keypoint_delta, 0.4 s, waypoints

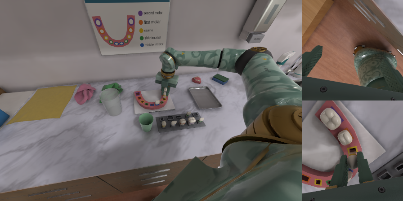R 82 427 485, 0 100 1, 92 1 -39, 17. L -457 451 -42, 0 100 0, 79 0 62, 110. Base. Head -38 45. Camera 507, 0 71 71, 100 0 0

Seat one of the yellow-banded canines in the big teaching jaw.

R498511500507501498493501502 E501500
